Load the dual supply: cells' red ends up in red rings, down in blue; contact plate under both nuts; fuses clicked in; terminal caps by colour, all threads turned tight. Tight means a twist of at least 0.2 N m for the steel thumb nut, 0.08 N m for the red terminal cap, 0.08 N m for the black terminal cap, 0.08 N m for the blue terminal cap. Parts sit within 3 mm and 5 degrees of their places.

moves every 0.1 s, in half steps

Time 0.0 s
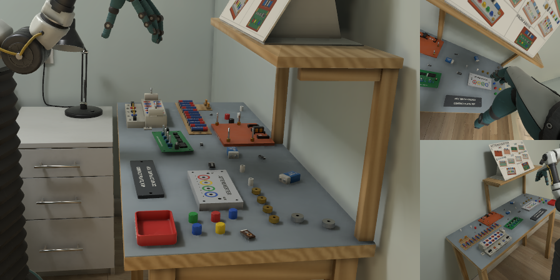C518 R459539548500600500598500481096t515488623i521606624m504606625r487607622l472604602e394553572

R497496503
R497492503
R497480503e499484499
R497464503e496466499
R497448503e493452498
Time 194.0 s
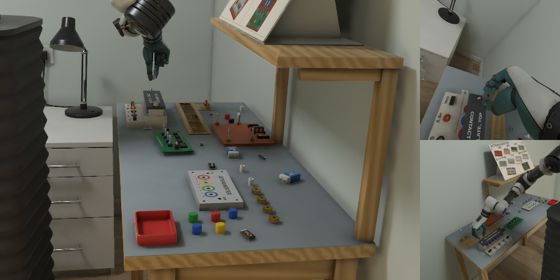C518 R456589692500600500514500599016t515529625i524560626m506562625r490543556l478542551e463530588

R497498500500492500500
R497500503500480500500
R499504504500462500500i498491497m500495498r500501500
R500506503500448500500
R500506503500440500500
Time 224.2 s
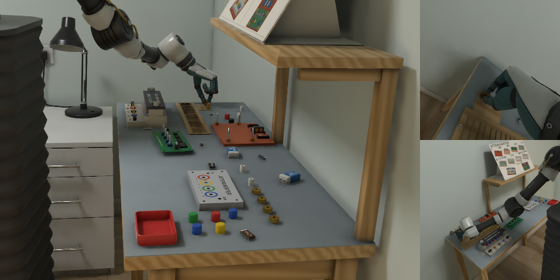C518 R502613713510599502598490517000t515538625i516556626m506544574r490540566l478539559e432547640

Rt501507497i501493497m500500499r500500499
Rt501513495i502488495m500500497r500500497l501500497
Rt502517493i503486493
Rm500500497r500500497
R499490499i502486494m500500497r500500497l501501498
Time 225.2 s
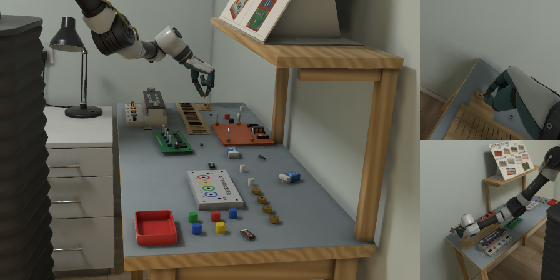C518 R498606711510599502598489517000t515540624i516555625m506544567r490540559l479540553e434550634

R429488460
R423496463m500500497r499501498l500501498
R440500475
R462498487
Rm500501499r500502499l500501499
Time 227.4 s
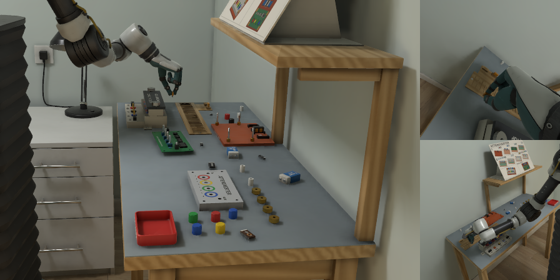C518 R472605704511599502598489517000t515540624i516555625m507545563r490543556l478542550e419557621

hold
hold
hold
hold
hold
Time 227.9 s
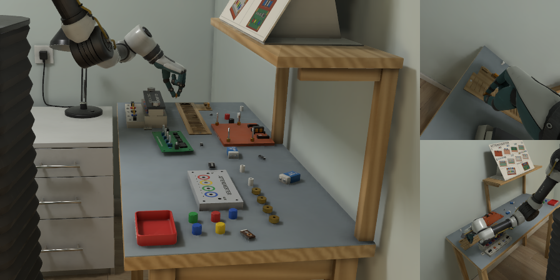C518 R475606704510599502598490517000t515540624i516555625m507545563r490543556l478542550e420557621

hold
hold
hold
hold
R497484500t504515494
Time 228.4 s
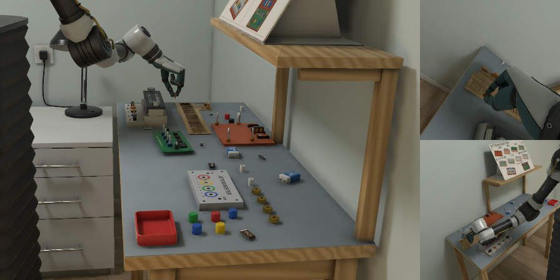C518 R474606704510599502598490517000t515540624i516555625m507545563r490543556l478542550e420557621

R492466497
R483446491
R471434484
R441430471
R415438457499500499500
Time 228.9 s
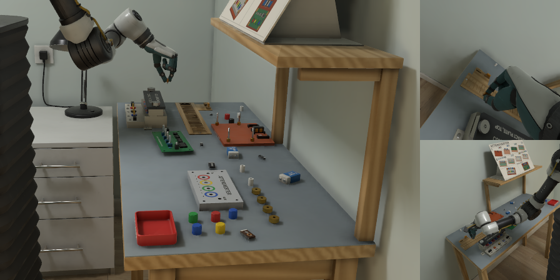C518 R466591700511599502598489517000t516540624i516555625m507545563r490543556l478542550e421558616

R394462447
R388488444
R401522451500500500500
R423548463
R452564476499500499500
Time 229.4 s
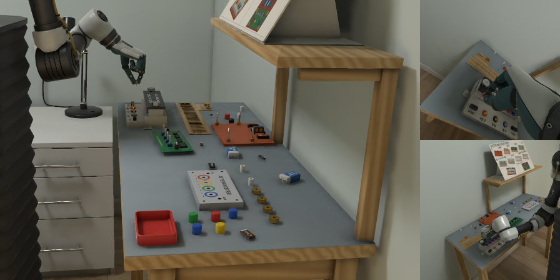C518 R442595688512599502598488517000t516540624i516555625m507545563r490543556l478542550e403565605

R478564488
R492544497500500500500
R497522500
hold
hold
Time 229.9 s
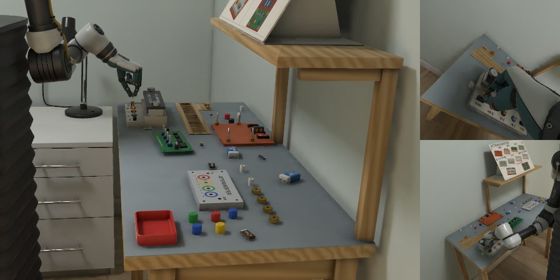C518 R441603687512599502598488517000t516540624i516555625m507545563r490543556l478542550e398566602

R497496500
hold
Rt502515494
R497500500500502497500
R494504500
R494510500500502497500
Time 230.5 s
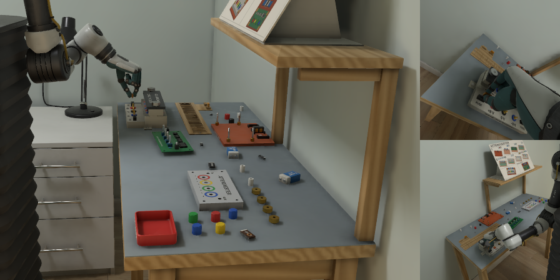C518 R440604687513599502598487516000t515540624i516555625m507545563r490543556l478542550e397566602

R497514500
R499514499
R499512499
hold
R497502500
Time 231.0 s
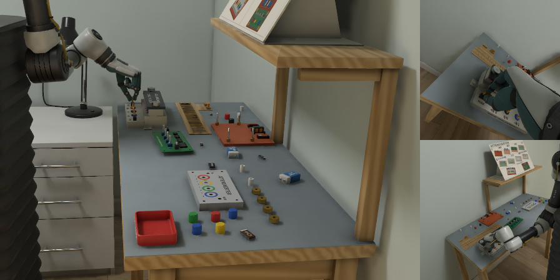C518 R440607687514599502598486515000t515540624i516555625m507545563r490543556l478542550e397566602

hold
hold
Rt504524490i505476489m500500501r500500501l500500501
R497502500t505535481i507466480
R497504500500500497500t506535480i508465479
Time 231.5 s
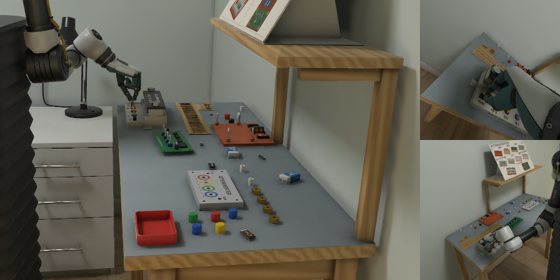C518 R440607687514599502598486515000t515541624i516554625m507545564r490543557l478542551e397566602

R496508499500500492500m500500499r500501499
R496510499502500490500
R496512499502500490500i508465478
R499514499
R499514499499500496500
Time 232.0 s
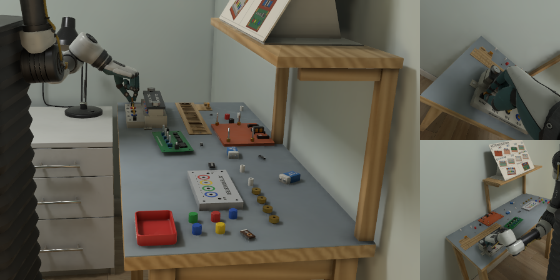C518 R440608687521598504596478515000t515542623i516554625m507545563r490543556l478542551e394567602

hold
hold
hold
R499516499
R499518499
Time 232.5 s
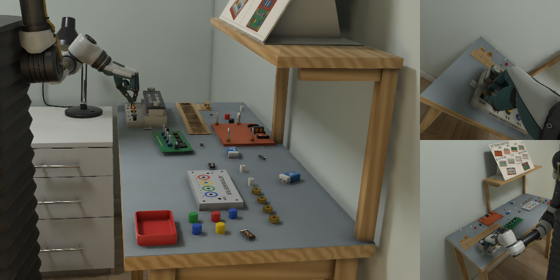C518 R440608687523597504596477515000t515542623i516555625m507545563r490543556l478542551e393567602

hold
hold
R499516499
R499518499
R499520499
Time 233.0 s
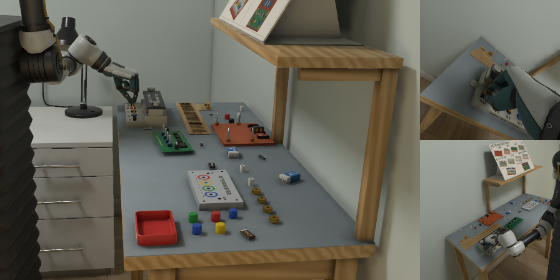C518 R440609687523597504596477515000t515542623i516555625m507545563r490543556l478542551e393567602

hold
hold
R500508500497500511500t504529485i507468482l501500499
R501498501495500518500t504525488i506472486
R501494501495500515500t503522490i505474488
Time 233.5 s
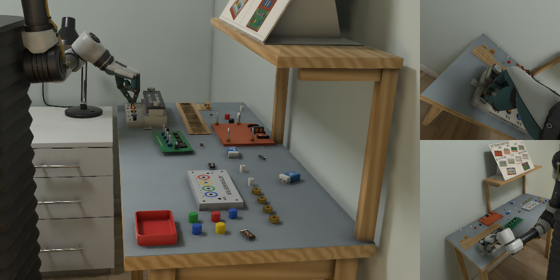C518 R440608687515599502598485515000t515542623i516555625m507545563r490543556l478542551e395567602

R499494501t503521491i505476489
R496494501t503520491i504479490
Rt503520492i504480491
Rt503519492i504480491
Ri504481492
R497496500t502514494i503485494
Rt501505498i501495498
Rt500499500i500501500
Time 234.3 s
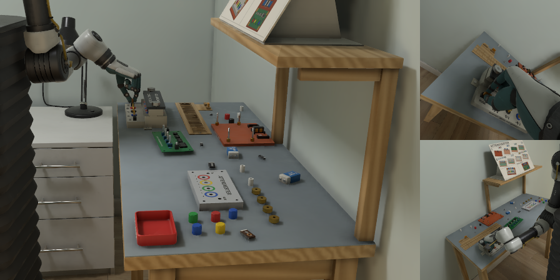C518 R440608687514599502598486515000t515541624i516556626m507545563r490543556l478542550e396566602

Rt500497500i499503500
R497496500t500495500i499504500
Rt500494500i499504499m500499505r500498504l500498504
Rm500499504l500499503
Ri500501500m500499507r500498507l501498505
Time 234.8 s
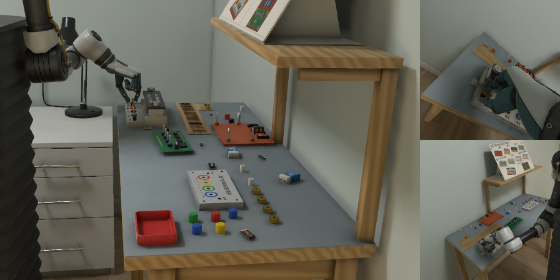C518 R440608687514599502598486515003t515534624i515561625m507544566r490542559l478541553e396566602

Rm500500504r500499504l500499503
R500490500m500501504r500500504
R500480500t500499501m500500502r500500502l500500502
R501458501m499500502r500500502
R510436504m499500502r500500502
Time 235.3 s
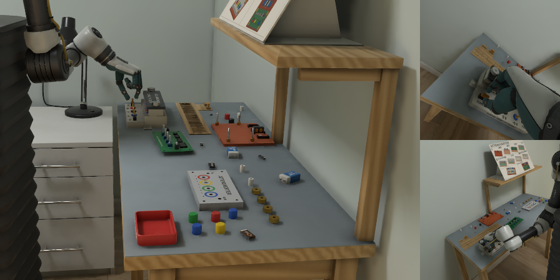C518 R440604687514599502598486515005t515533625i516561625m507544572r490541564l478540557e397566603

R535420511m500500502l500500502
R566420517r500499501
R597434526499502501500m500500501
R617456529l501500501
R627478531
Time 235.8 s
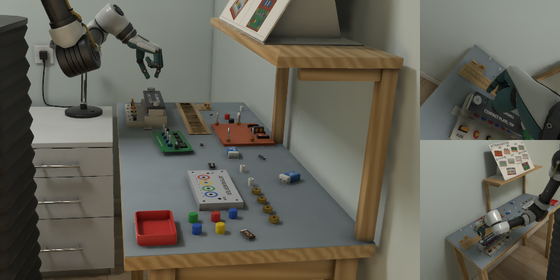C518 R456588691513599501598487515005t515533625i516561625m506544574r490540566l478539559e418560609

R628494532501500501500
R625510532501498501500
R621522531501498501500
R611542526
R599556525500498500500
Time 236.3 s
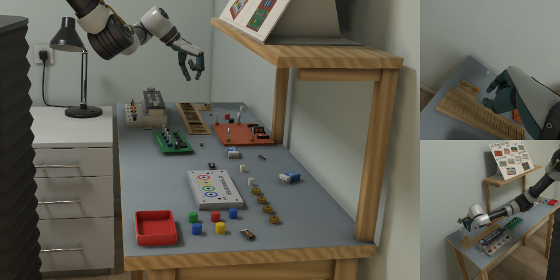C518 R489590699511599501598489515005t515533625i516561625m506544574r490540566l479539560e435549618

R568564518500496500500
R541564511
R515552505501498499500
R501536501
R494518500
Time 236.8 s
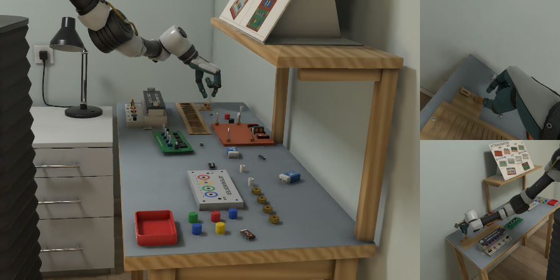C518 R504606703510599502598490517005t515533625i516561625m506544574r490540566l479539560e432547629

R496506499
hold
hold
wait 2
R497496497
R496496496
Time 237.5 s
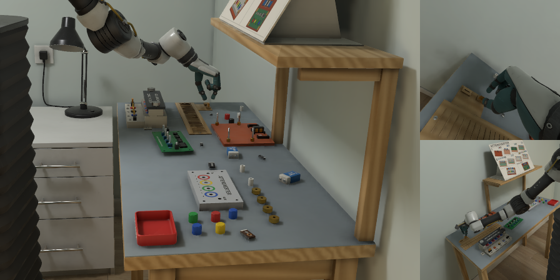C518 R504607703510599502598490517005t515533625i516561625m506544574r490540566l479539560e432547629

hold
hold
hold
R499510499
R500522500
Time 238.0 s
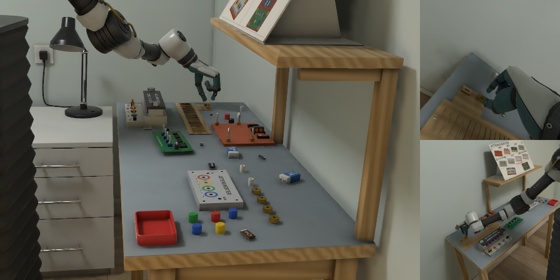C518 R503609702510599502598490517005t515533625i516561625m506544574r490540566l479539560e432547629

R499526499
R499516499
hold
hold
hold
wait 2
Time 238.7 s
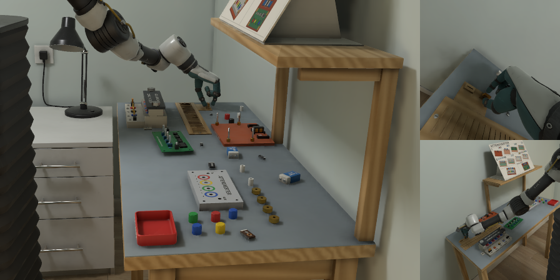C518 R504613702510599502598490517005t515533625i516561625m506544574r490540566l479539560e430547632

hold
R499494499
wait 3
Rt500506500i500495500
hold
Rt500506500i500495500
Rt501506500i501494500
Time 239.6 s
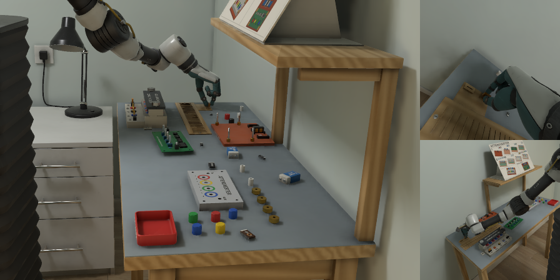C518 R504612702510599502598490517000t515538625i516557626m506544574r490540566l479539560e430547631

R499492499t500501500i501494500
R499486499t501507498i501494498l500500499
R496474496t501514495i502489495m500500497r500500498l500500497
R490460490t502520492i502487493r500500497
R476452475m500500497r500500497
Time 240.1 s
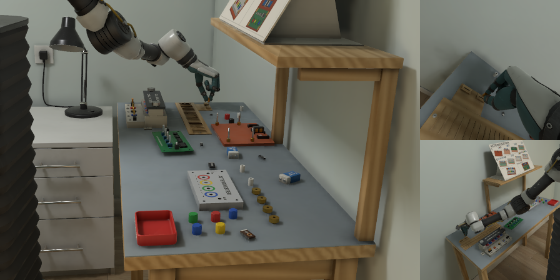C518 R503607701511599502598489517000t514540624i516555625m506544571r490540564l479540557e432548628

R461450457500502500500t503520493i503483493m500500497r500500497l501500498
R442454439t503518494m500500497r500500497l501501498
R429454426501502499500t503517494m500500497r500500497l501501498
R418460415m500500497r500500497l500500498
R410464406500502500500
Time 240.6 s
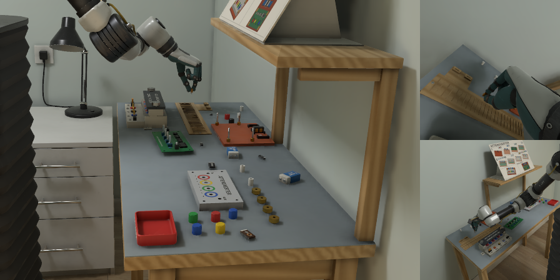C518 R486596684512599503598488516000t514541625i516555626m506544567r491540559l479540554e439548601

R404468401t503518493m500500497r500501497l500500498
R400474399
R399482398497500500500m500500497l500501498
R399490398
R403504402499498501500m500501499r499501499
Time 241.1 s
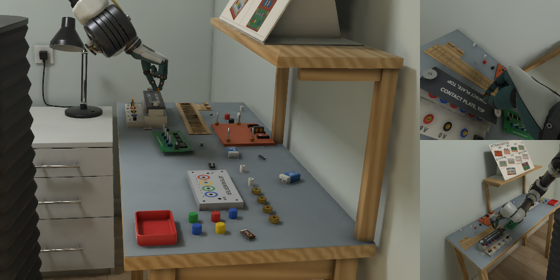C518 R461591657513599502598487516000t514541625i516555626m506544563r491541557l479541552e442540575

R408522408
R429538429
R457548458r500502499l500501499
R480546485
R493530498
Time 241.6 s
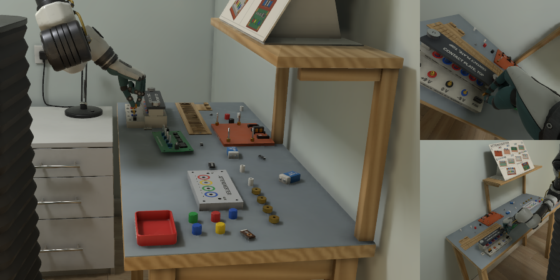C518 R448601644512599502598488516000t514541625i516555626m506545563r490543556l478542551e420547559

R499514501
hold
hold
R497496503
hold
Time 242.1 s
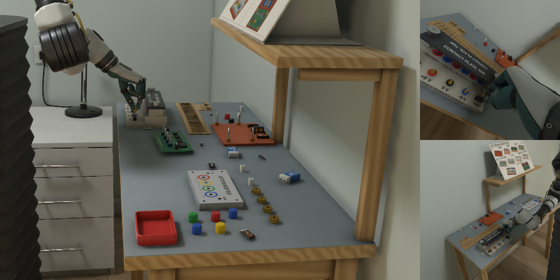C518 R448603644512599502598488516000t514541625i516555626m506545563r490543556l478542551e419548559

R496500504501506499500
R494502506504516501500
R491508505504518501500
R494514503t504518493
R497516503
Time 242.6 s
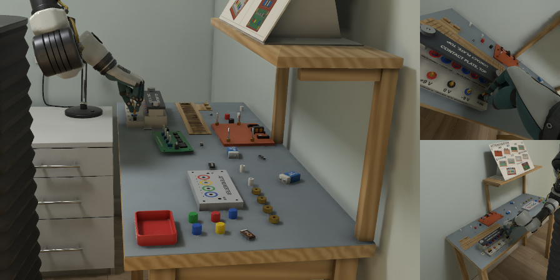C518 R447605644511599503599488507000t515541625i516555626m506545563r490543556l478542550e415551561

R499512501
R499508501
hold
hold
Rt504522492i504478491l500500501
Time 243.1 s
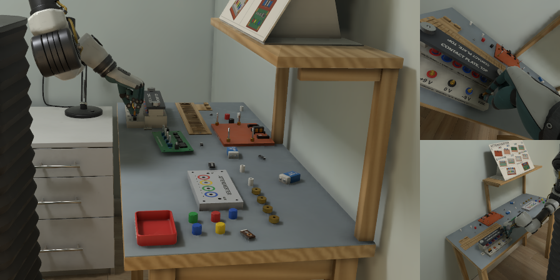C518 R448606645512599503599488507000t515541625i516555626m506545563r490543556l478542550e414552561

Rt506533484i507467483r500500501
R497506500501502496500t507538479i508462477
R497508500502500493500t508539478i509462476
R496512499502500490500r499500499
R499514499500500492500
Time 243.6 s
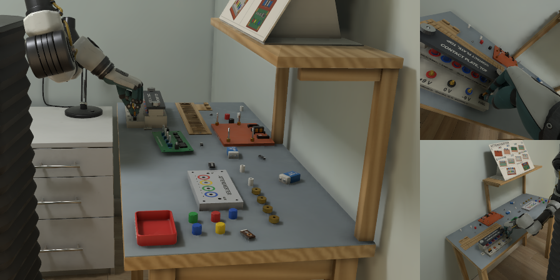C518 R447607644517598505598482506000t514542625i516554626m506545563r490543556l478542551e411553561

R497516500499500493500
R499516501499500496500
hold
hold
R501516499
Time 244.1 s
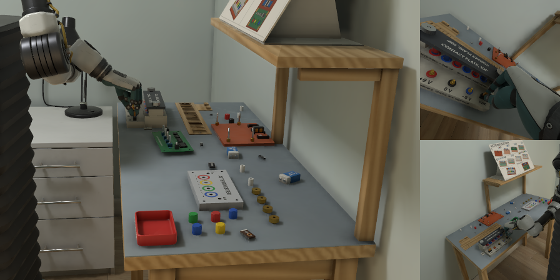C518 R447607644520598505598479506000t514542625i516554626m506545563r489543556l478542551e408554561

R501520499
Rt506539477l500500499
hold
R501514499
hold
hold
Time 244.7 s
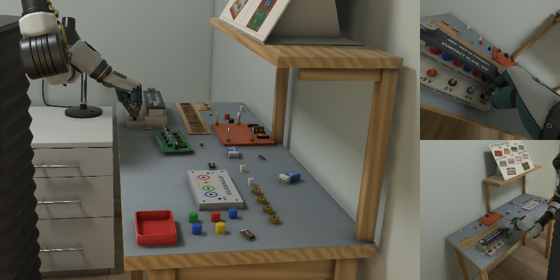C518 R447608645520598505598479506000t514543624i516555626m506545563r489543556l477542551e408554561

R501516499
R501520499
hold
hold
hold
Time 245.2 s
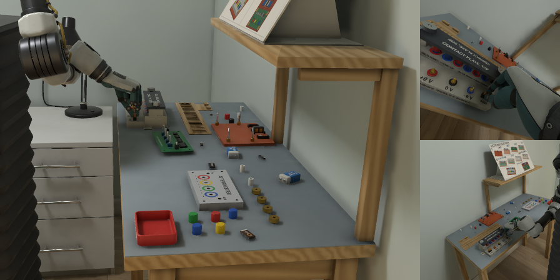C518 R447608645521598505598479506000t513544624i516556626m506545563r489543556l477542551e407554562

R504506499497500511500t506532483i507465480m500500499l501500500
R503496497495500518500t505528486i506468484
R501494499497500514500t505525488i506471486
R499494499t504524489i505473487
R496494499499500501500t503523490i504475489
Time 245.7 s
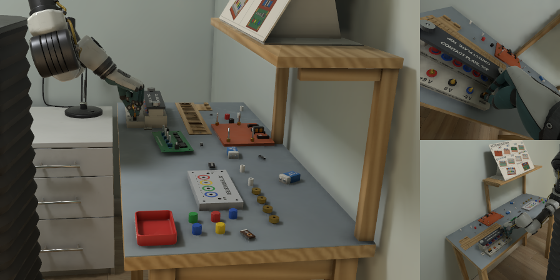C518 R448608644512599504599488506000t514542624i516555626m506545562r489543556l478542551e413552561

Ri504477490
Rt503522491
Rt502521491i503477490
Rt502516494i502483493
Rt500505498i500494498
Rt500499500i500501500
Rt499497500i499503500
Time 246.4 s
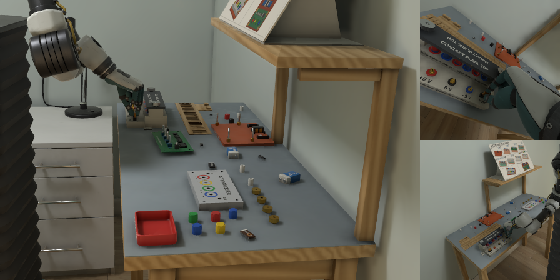C518 R447608644512599503599488506000t515541625i517557627m506545562r489543556l478542551e413552561

Rt500495500i500504500
Rt500491500i499506499m500499505r500499504l500498504
Rt500493500i498504499m500499504r500499503l500499503
Rt500496500i499501499m500500506r501498506l501498506
R499496504i499498500m500500503l501500503
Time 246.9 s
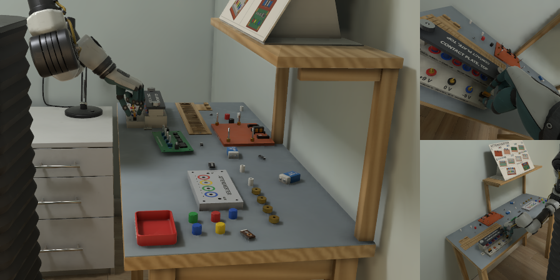C518 R447607644512599503599488506006t515533625i516563626m506544566r490542559l478541554e413552561

R499492504m500498505l500500503
R499484501m500498504r500500502l500500502
R499462501m500499504r500500502
R499440501
R497424503m500501502r500500502l501500501
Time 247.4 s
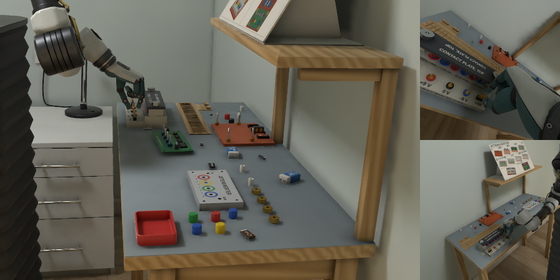C518 R447601644512599504599488506004t515532625i515561626m506543573r490540564l478540558e417550560

R497420503500502500500r500500502
R497446503
R499476501499498499500l500499501
hold
hold
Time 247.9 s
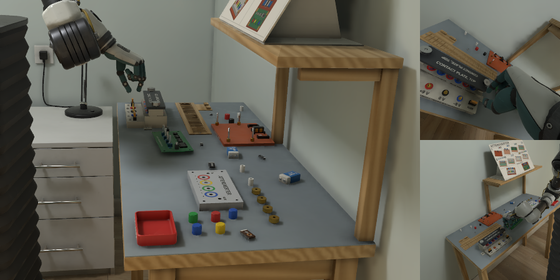C518 R447590644512599503599488506005t515532625i515561626m506544574r490540566l479539559e424546561

hold
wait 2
R497500506
R496502507
hold
hold
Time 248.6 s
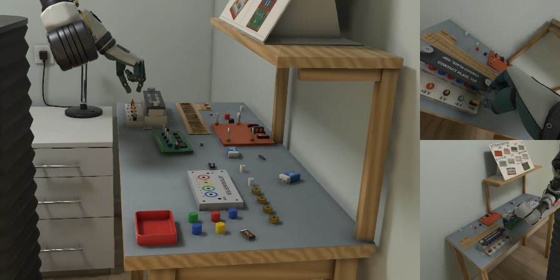C518 R447590645512599503599488507005t515532625i515561626m506544574r490540566l479539560e423547561

hold
Rt500499500i500503500m500500501
Rt500488502i500515502m499501513
Rt500472502i502528502m498517537
Rt500462499i504534500m497546547
Rt501467496i507529496m499558534
